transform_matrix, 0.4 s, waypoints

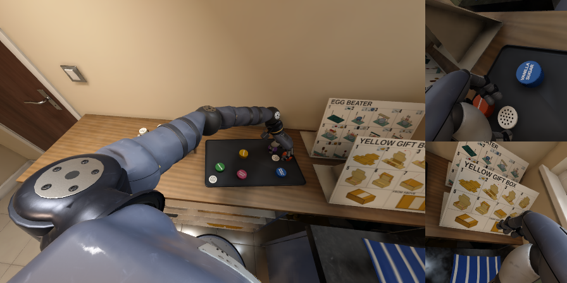R 378 -380 370, 0 0 -100, 100 0 0, 96, tips 15 -12 123, 21 106 124, 4 106 125, -13 107 122, -28 104 102. L 630 -6 45, 0 1 -100, -1 100 1, 46, tips 15 -16 124, 24 -77 125, 7 -77 125, -10 -40 66, -21 -39 60. Base. Head 34 50. Camera 114 43 635, 53 35 -77, 55 -83 0
right matrix: 0.000 1.000 0.000 0.378 1.000 0.000 -0.001 -0.380 -0.001 0.000 -1.000 0.370; gripper: 0.096; thumb: 0.015 -0.012 0.123; index: 0.021 0.106 0.124; middle: 0.004 0.106 0.125; ring: -0.013 0.107 0.122; little: -0.028 0.104 0.102
left matrix: -1.000 -0.014 0.003 0.630 -0.014 1.000 0.008 -0.006 -0.003 0.008 -1.000 0.045; gripper: 0.046; thumb: 0.015 -0.016 0.124; index: 0.024 -0.077 0.125; middle: 0.007 -0.077 0.125; ring: -0.010 -0.040 0.066; little: -0.021 -0.039 0.060
base: 0.000 0.000 0.000
head: 0.585 0.879

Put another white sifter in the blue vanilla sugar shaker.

right matrix: 0.000 1.000 0.001 0.379 1.000 0.000 0.000 -0.381 0.000 0.001 -1.000 0.370
left matrix: -1.000 -0.014 0.006 0.630 -0.014 1.000 -0.001 -0.006 -0.006 -0.001 -1.000 0.029
head: 0.584 0.879
